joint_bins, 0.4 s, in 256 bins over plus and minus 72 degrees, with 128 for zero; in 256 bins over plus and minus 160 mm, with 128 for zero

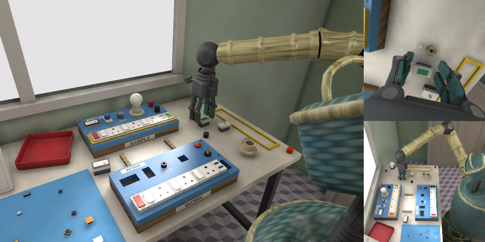R joints 144 24 54 101 -43 -78 36, 667 -32 39, -1 0 -100, 33 -94 0, 61. Torso joints 223. Camera -81 334 509, 80 -30 -52, -32 -94 5

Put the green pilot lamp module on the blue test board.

128 128 128 128 128 128 128 138 128
